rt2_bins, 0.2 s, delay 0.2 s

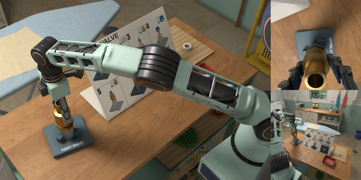R 532 391 155, 0 0 -100, -100 5 0, 58. Base. Camera -191 638 1097, 52 -41 -75, -61 -79 1

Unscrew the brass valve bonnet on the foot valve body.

0 128 128 128 129 127 213 166 128 128 128
